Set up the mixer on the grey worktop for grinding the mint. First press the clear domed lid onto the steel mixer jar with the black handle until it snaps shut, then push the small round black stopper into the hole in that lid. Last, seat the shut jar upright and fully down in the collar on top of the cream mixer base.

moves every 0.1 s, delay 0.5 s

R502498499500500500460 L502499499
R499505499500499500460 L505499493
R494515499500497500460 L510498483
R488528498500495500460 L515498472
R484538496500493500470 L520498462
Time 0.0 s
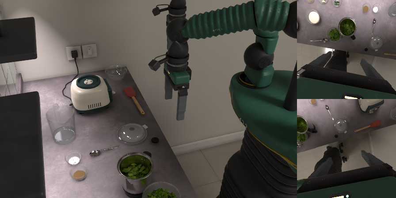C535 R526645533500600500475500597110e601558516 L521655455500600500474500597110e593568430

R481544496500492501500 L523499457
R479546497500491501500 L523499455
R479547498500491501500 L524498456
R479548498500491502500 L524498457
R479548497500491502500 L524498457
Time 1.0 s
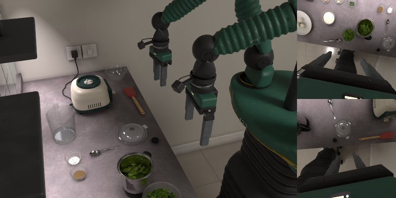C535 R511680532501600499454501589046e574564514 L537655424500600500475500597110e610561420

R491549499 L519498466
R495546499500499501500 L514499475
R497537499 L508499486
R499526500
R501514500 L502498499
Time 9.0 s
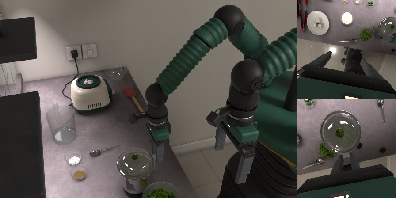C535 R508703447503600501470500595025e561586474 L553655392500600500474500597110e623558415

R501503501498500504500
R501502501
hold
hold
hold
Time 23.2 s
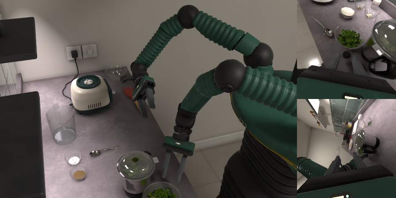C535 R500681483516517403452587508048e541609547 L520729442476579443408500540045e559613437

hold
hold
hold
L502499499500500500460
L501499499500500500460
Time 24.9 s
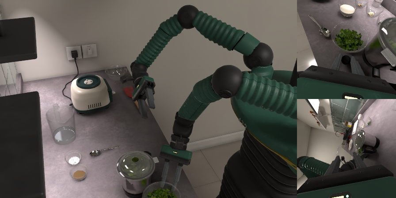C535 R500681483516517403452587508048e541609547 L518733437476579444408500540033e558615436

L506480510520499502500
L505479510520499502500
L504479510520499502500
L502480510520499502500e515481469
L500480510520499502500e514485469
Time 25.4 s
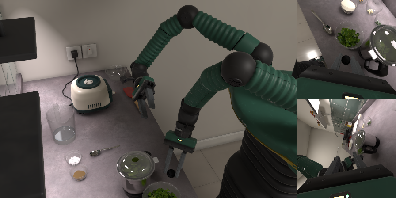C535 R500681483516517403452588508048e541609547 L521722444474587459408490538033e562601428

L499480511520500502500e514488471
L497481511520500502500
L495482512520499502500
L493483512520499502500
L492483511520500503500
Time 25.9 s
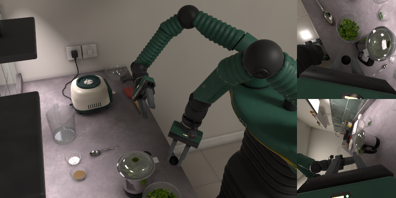C535 R500681483516517403452587508048e541609547 L523712450470595491408474530033e570587413

L491484512520500503500
L489485512520499502500
L487485512520499502500
L485485511520499503500
L484485511520500503500
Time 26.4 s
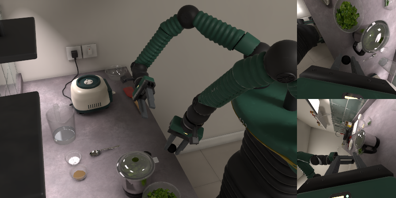C535 R500681483516517403452587508048e540609548 L520703456467591524409463518033e577582400

L483485512520500503500
L482484511520499503500
L483485511520499503500
L485486511519499503500
L486486510517499503500
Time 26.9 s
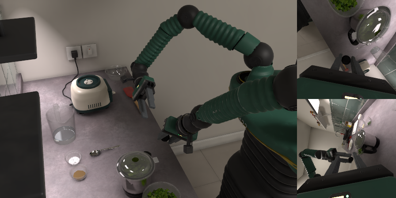C535 R500681483516517403452587508048e540609548 L514695463463576553410456502033e578591382

L490489507513499502500
L494493504509499501500
L498496502
hold
hold
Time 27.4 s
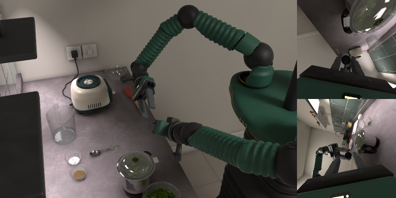C535 R500681483516518403452587508048e540609548 L504688469460552575412454485033e578626361

hold
hold
hold
hold
hold
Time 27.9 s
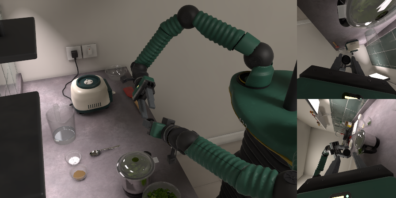C535 R500681483516518403452587508048e540609548 L500685472458541581413455478033e580640359

L502498500
hold
L502498499
hold
R502499498
R503500490
R504502481
R505503477
R505502477
R504501482
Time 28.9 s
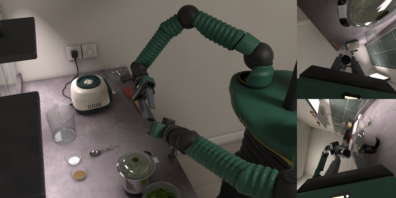C535 R500681483516517403452587508048e540609548 L501685472458541581413455478033e580640359

R503500488
hold
R502499498
hold
R502499499500500500460
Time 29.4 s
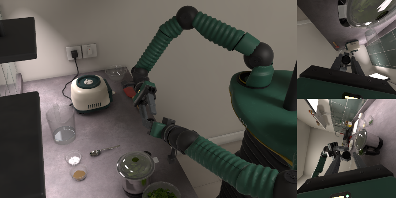C535 R501683475516517403452588508048e539609545 L501685472458541581413455478033e580640359

R501498499500500500460
R501498500500500500460
hold
hold
hold
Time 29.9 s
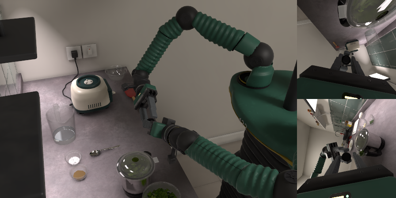C535 R501683472516517403452587508048e539609544 L501685472458541581413455478033e580640359

L502499500500500500515
hold
hold
hold
hold
hold
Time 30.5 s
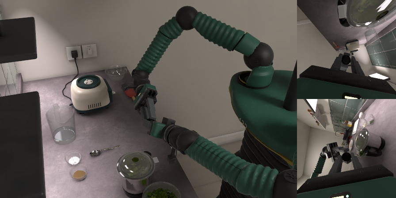C535 R501683472516517403452588508033e539609544 L501685472458541581413455478033e580640359

L506495493498503501500
R501498498501500500500 L510492485494506502500e511510492
R500498495504501500500 L515489477490509502500
R499497492508502500500 L518488472488512502500
R497497488513503501500e504474480 L521487469486513502500
R495497486517503500500 L522486468486514502500
R494498485519503500500 L523486468486514502500
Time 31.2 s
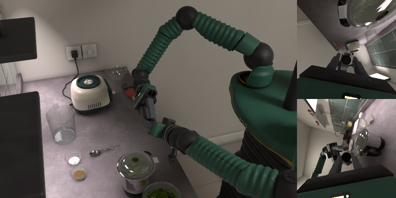C535 R501683472516517403452588508033e539609544 L501685471459541581413455480048e581641358

R495498485519503500500 L523487468486513502500e510483494
R495498485519504501500 L524488469485513502500e507482497
R495499486519504501500 L524488469485514501500e508480497
R495500488519504500500 L525487470485514501500e506479499
R495500488519504500500 L524487469485514502500
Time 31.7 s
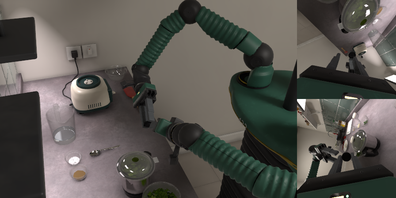C535 R499683468512534407453585525033e541599537 L510679457473558577414450508048e588637353

R495501486519504500500 L524488469486514502500
R495501484519503500500 L524488469486514501500
R495502484519503501500 L524487469485514501500e508480501
R494503485520504501500 L523487468485513502500e509481501
R495504485519504501500 L523487468485513502500e511481501
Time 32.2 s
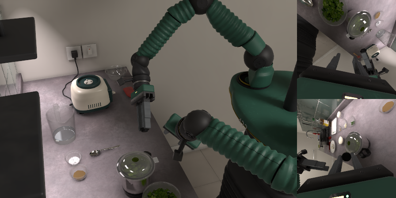C535 R496683460507563423456571555033e547585522 L522673440487575565422453540048e594626350

R496504485519504501500 L523486469485513502500e511481502
R497505487519504500500 L523486469485514501500e511482502
R497505488519504500500 L523486469485514501500e512483502
R497507488519504500500 L523487468485513502500e515484501
R497507489519503500500 L522487469485513502500e516486501
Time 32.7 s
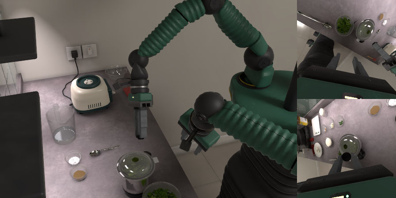C535 R492685452503586449461548578033e552580504 L533667423497589545437463568048e600616349

R498507491517503501500 L521486470486513501500e515486502
R499509494513503501500 L519487473487512501500e514489502
R500512497508501500500 L514490480490509501500e511492501
R500514499 L509493488493505500500e506495501
R500509500500500500500 L505495496496503500500
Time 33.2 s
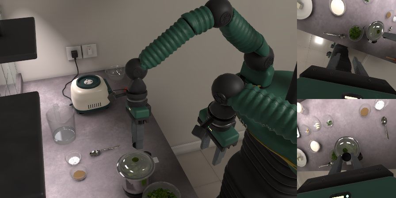C535 R490688444501598480467519592033e554585484 L545661406501598521457482588048e609607349

hold
hold
hold
hold
R501499501
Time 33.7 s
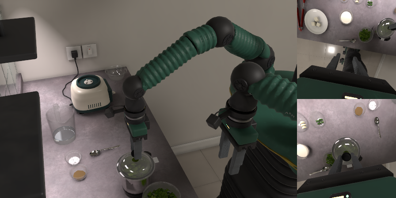C535 R489694440500600501470499595033e553594472 L553656393500600502473498596048e616602349

hold
hold
R501499503 L500499502
R501499504 L500498503
L500498503
hold
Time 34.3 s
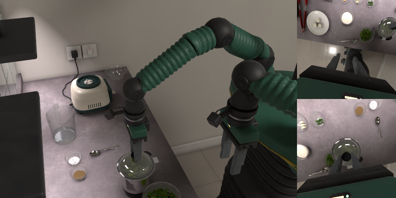C535 R489695440500600500470500595033e553595472 L553655392500600500475500597048e617602349

hold
hold
R500501500
R499504500
R499505500
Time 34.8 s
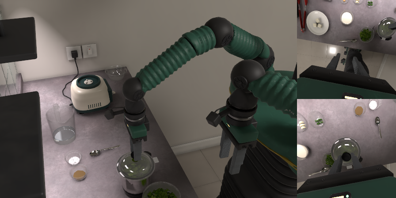C535 R489695441500600500470500595033e553594473 L553655393500600500475500597048e616601349

R500504500
R501504501
R502504502
R501505502
R501506502
R501509502
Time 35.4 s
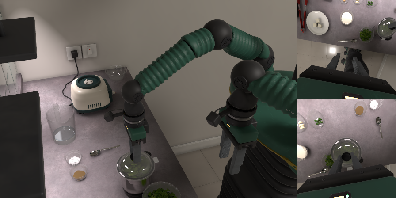C535 R488697440500600500470500595033e552596472 L553655393500600500475500597048e616601349

R500512502
R500512502
hold
hold
hold
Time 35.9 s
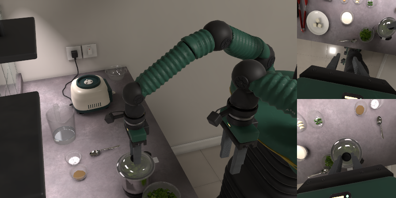C535 R488699440499600500470500595033e552597472 L554655393500600500475500597048e616601349

R501505502
R501500502500500499515
R501498502
L501498502
hold
R503496502
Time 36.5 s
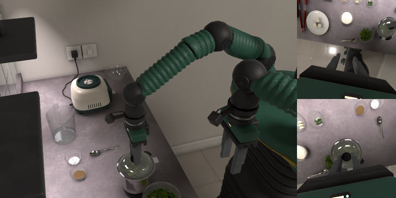C535 R488699440499600500470500595033e552598472 L554655393500600500475500597048e616602349

R503489504
R503482507499498501500
R506486513498493503500
R509494518496487505500
R512500522495484506500
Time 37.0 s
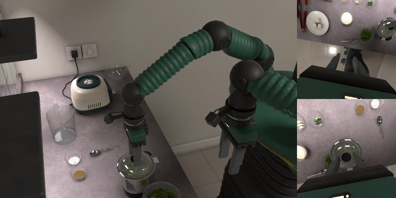C535 R488699440500600500470500595048e552597472 L553655393500600500475500597048e616601349

R513503525494484507500
R513504526494484507500
R513504525494484506500
R512505523495483506500
R511506521495483506500
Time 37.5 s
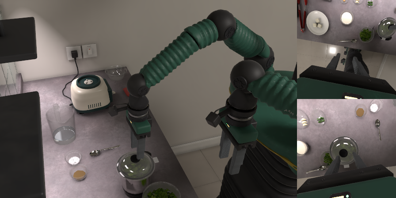C535 R490694445496600496460502592048e556588477 L553655393500600500475500597048e616601349

R510508517495484506500
R508510513494484506500
R505513508495484506500
R502515503495486506500
R500513499496490504500
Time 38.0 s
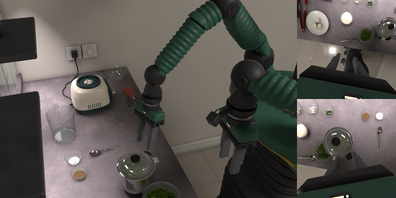C535 R497697457487598484434504575048e559577491 L553655393500600500475500597048e616602349

R499508498497493503500
R500503498
hold
hold
hold
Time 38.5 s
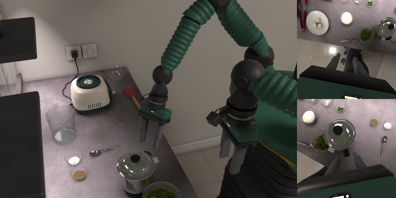C535 R500704462482594471415501553048e554578506 L553655393500600500475500597048e616602349

hold
R499508498
R497518494
R496526491
R495528490500501500500
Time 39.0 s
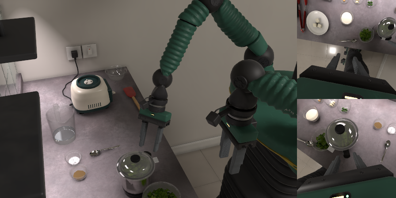C535 R500706461482593467412500548048e551580509 L553655393500600500475500597048e616602349

R496525491
R497520493
R498515495
R498510497
R500505499
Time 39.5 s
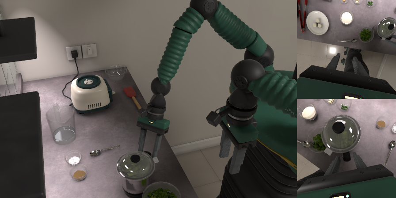C535 R498715458482593467412500548048e546585507 L553655393500600500475500597048e616602349

hold
hold
R501498501500501500460
R501498501500501500460
R501498501499500500460
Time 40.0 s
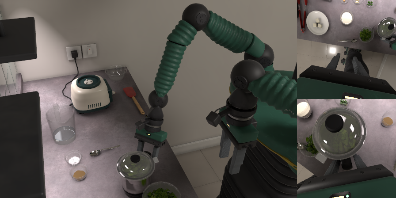C535 R496724455482593468413500549048e540594504 L553655393500600500475500597048e616602349

R501499501499500500471
R501499501500500500500
hold
hold
hold
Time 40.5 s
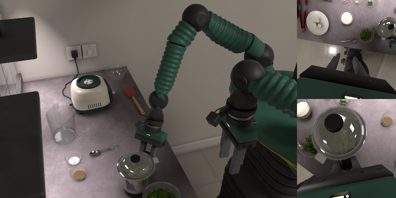C535 R496724455482593468413500549027e540594503 L553655393500600500475500597048e616602349

hold
R499488503
R498476507
R493466516499506501500
R489461525499512501500
R484459533499515501500
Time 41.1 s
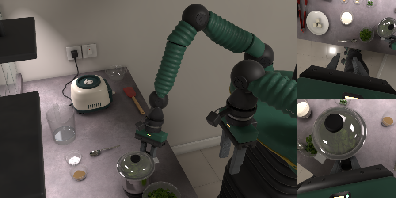C535 R496724454482593468413500549027e540594503 L553655393500600500475500597048e616602349

R482460538499515501500
R480461541499516501500
R479462542499517501500e518483506
R478466544499516502500e515487505
R478469545499516502500
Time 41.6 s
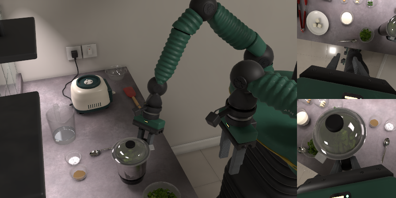C535 R492711462479593470419500559027e546585506 L553655393500600500475500597048e616602349

R478474548499516501500
R477478549499516501500
R476482550500517502500
R476485551500518502500
R477487551500519502500
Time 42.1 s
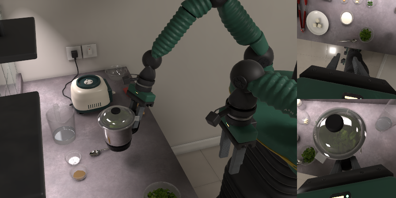C535 R482694484470593477439500579027e557575510 L553655393500600500475500597048e616601349

R477490552500518502500
R476492552500517502500
R476494552500516503500
R476494552500516503500
R477494552500516502500
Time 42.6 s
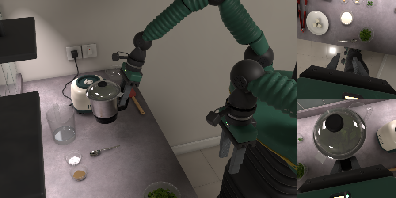C535 R469685510465593488467500594027e557574513 L553655393500600500475500597048e616602349

R477494552500517502500
R477495552500517503500
R477494552500516503500
R478494551501515503500
R481497545501514503500
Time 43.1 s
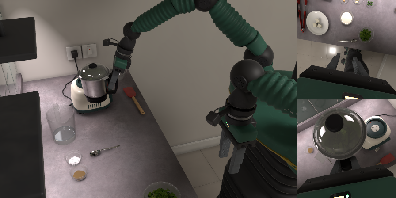C535 R456683537462593499498500600027e550581517 L553655393500600500475500597048e616602349

R484500537501512503500
R489504525501507503500
R493506515
R498502506500500502500
R501497501
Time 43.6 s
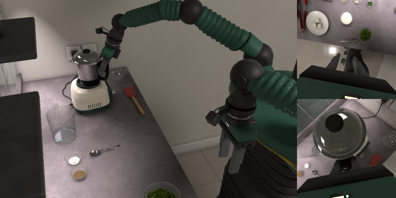C535 R444682565464593511528500596027e539596525 L553655393500600500475500597048e616602349

R501495498501500502500
hold
hold
hold
hold
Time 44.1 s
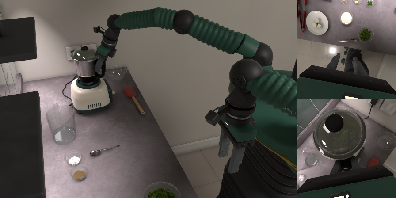C535 R439686575464592513536501593027e535609532 L553655394500600500475500597048e616602349

R502496499
hold
R502499497
R501503496
R501504496
R501503498
R502503499
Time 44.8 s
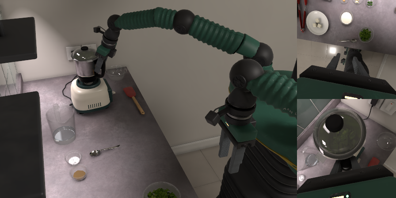C535 R439686575463592514536500593027e535609532 L553655393500600500475500597048e616602349

R502504499
R502504499
R502503499500500501500
R502500499500500500500
hold
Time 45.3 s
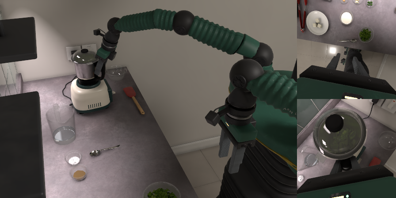C535 R439689574463592514536500593027e534609532 L553655393500600500475500597048e616602349

hold
hold
R502500499499500499521
hold
hold
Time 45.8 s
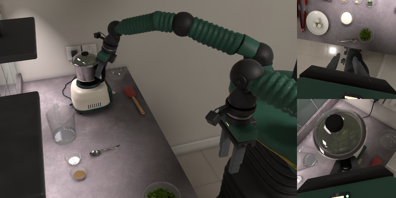C535 R439692574463592514536500593027e534611532 L553655393500600500475500597048e616601349

hold
R504492499
R508482498
R513470496
R519460494
